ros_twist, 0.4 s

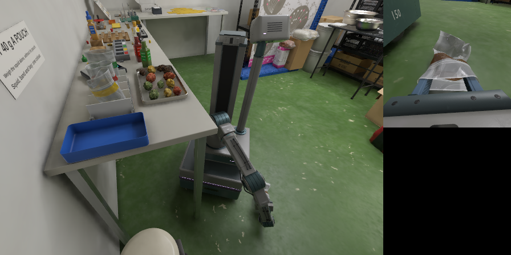R 169 382 29, -92 0 -39, -7 98 17, 62. Base. Camera 894 36 1236, -73 -18 -66, -24 97 0

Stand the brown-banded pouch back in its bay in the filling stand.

twist: {linear: {x: 0.007, y: 0.001, z: 0.067}, angular: {x: -0.13, y: -0.05, z: -0.06}}
gripper: {position: 0.064}
cmd_vel: {linear: {x: 0.000, y: 0.000}, angular: {z: 0.000}}
